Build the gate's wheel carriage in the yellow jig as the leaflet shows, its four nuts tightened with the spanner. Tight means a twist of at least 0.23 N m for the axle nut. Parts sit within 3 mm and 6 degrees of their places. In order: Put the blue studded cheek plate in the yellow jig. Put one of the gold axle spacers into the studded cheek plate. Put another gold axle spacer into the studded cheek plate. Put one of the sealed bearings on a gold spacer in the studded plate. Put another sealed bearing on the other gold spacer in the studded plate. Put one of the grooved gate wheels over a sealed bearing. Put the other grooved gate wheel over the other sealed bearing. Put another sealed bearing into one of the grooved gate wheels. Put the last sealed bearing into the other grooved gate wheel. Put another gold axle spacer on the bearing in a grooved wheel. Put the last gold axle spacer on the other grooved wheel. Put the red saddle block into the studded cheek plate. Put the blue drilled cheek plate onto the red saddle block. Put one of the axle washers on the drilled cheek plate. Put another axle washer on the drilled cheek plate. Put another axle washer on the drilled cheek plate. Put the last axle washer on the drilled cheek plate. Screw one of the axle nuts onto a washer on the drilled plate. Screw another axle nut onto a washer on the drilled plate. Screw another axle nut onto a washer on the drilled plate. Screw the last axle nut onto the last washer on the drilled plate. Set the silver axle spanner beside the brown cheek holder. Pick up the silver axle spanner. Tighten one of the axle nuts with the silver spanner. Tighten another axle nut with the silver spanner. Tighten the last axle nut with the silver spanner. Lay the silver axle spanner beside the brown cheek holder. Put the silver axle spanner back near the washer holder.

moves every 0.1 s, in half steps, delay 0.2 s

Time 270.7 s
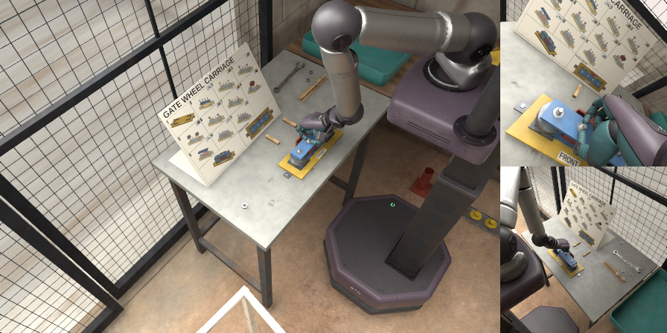C554 R536754458500600500425499566006t518532607i518560609m507544565r490543557l479541552e538619425

Rt500497500i499506500m500500502r500499502l500499501
Ri499504499m500499505r500498503l500498503
Rt499501499i499501499m500500506r500498504
Rt499501499i500500499m499500506r500498504l501498503
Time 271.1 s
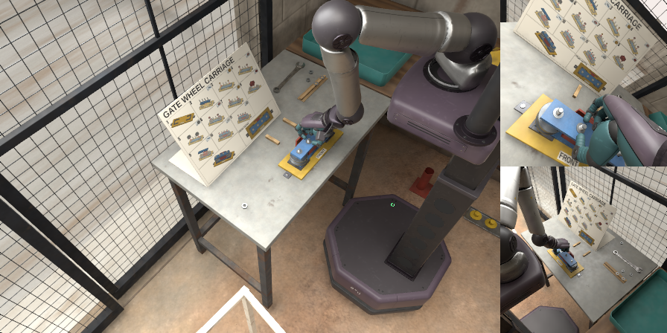C554 R536753458500600501425499566013t518527607i518565609m507544565r490542558l479541553e538619425

R504484503t499498499i500502499m499500504l501499503
R505458507m500500503r500500502l500500502
R509448532i500502500r500500502l500500502
R516462570m500500501
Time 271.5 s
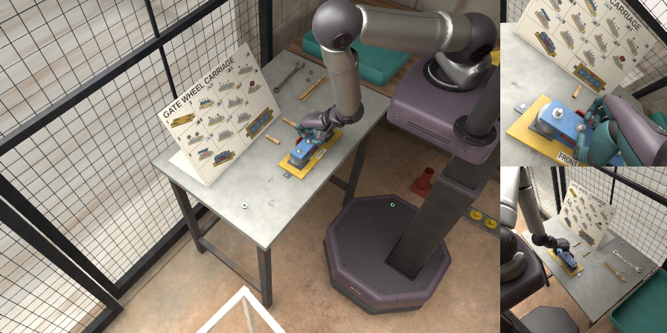C554 R536752458500600501425499566014t517527606i517567608m506544573r490539563l479538557e538618425

R523486605r500500502l500500502
R527504624
R529512629e493524623
R529516629e500526620
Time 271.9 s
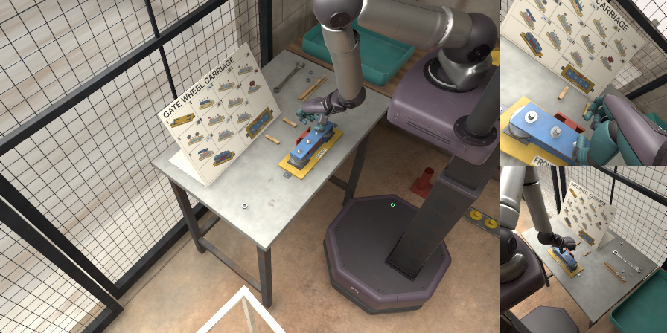C554 R538746471500600501425499566016t517525606i517569608m506544574r491540565l479539559e539612434

R529516627e508524617
R529514629500500500500e517520616
R529514629e523520612
R529514629e530518609
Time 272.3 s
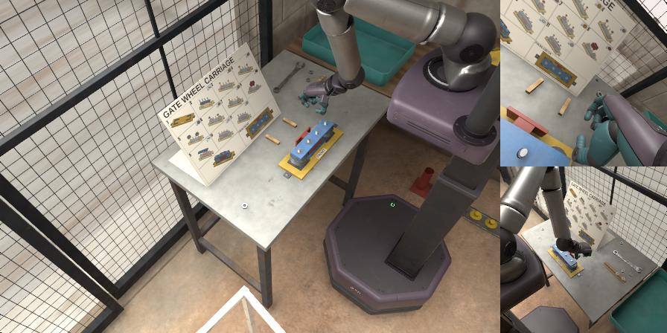C554 R542749490500600500425499566016t517525606i517569608m506544574r490540566l479539560e538616456

R529516629e537520606
R529516629500500500500e542520600
R529514629e545520595
R529514629e548520589
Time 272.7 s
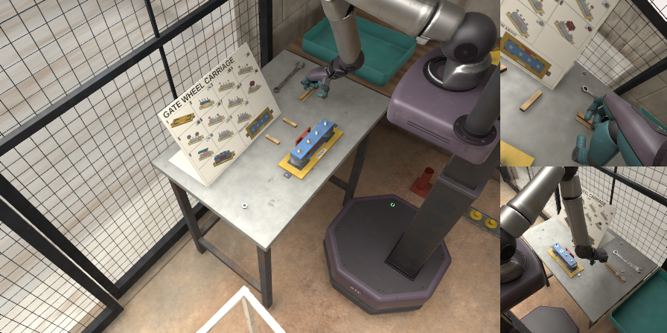C554 R547752515500600500425500566016t517525606i517569608m506544574r490540566l479539560e543620475

R528514620e549520581
R524512606500500500500e545520569
R519508578
R511502544
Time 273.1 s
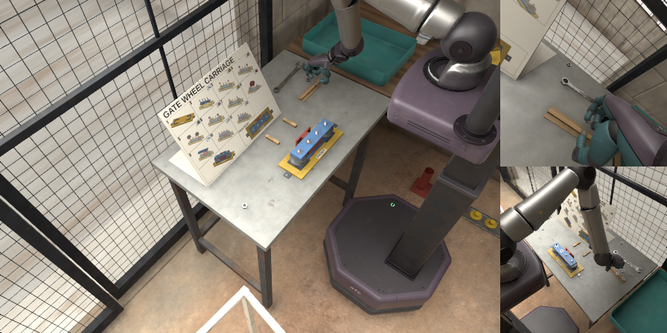C554 R550755534500600500424500565016t517525606i517569608m506544574r490540566l479539560e551623491

hold
R502498502
hold
hold
